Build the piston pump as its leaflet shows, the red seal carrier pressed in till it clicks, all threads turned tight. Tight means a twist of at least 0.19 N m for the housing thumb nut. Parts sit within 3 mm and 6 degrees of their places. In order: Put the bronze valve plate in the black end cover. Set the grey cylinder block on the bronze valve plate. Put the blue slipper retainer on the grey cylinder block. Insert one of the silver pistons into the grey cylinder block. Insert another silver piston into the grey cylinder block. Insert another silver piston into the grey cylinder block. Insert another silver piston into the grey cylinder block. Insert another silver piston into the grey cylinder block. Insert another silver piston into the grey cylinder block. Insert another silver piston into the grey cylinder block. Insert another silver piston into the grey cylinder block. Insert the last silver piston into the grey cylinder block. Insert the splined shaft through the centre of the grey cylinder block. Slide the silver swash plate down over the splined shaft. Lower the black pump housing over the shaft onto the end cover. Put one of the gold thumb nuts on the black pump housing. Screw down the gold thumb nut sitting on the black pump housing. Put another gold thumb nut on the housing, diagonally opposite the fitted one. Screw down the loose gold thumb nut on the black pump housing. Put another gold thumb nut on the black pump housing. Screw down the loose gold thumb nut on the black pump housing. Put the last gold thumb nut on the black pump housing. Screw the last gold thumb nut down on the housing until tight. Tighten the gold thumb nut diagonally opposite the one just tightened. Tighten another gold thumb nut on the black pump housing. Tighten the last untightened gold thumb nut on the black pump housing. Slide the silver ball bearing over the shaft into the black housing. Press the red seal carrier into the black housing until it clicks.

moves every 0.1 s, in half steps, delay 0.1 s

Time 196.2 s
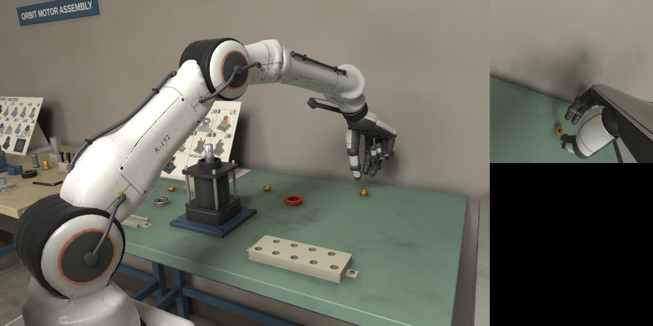C516 R584591516500600499578501563034t521539677i533594678m509594678r486557594l470555585e488509421

R502524501
R500506500
R498498499
hold
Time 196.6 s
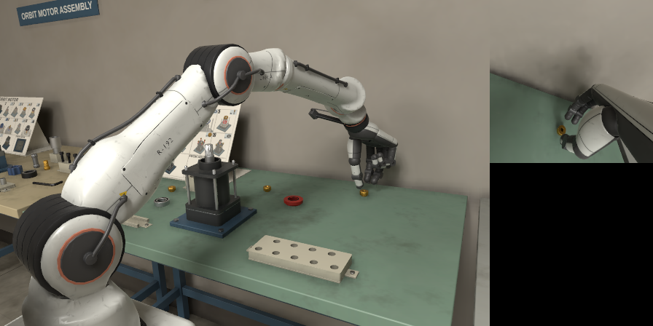C516 R584595516501600500578499563034t521539677i533594678m509594678r486557594l470555585e488509421

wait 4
R498496499
hold
R497496498
hold
hold
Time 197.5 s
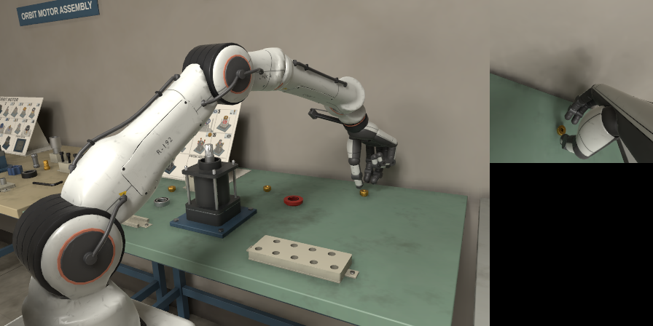C516 R584594516501600500578499563034t521539677i533594678m509594678r486557594l470555585e488509421

R497516501
R495532501
R495536501
R496528500502502501500
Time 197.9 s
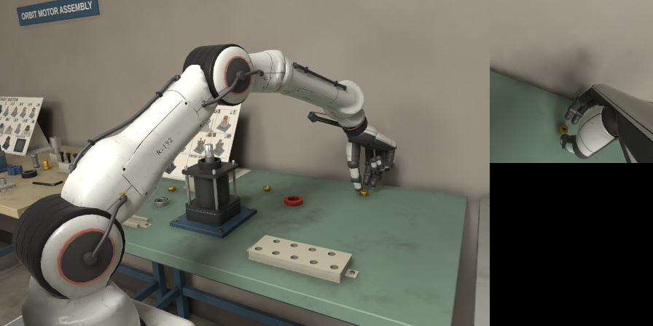C516 R583599517501600500578499563034t521539677i533594678m509594678r486557594l470555585e488510422

R496520500
R497516498
R497508498
hold
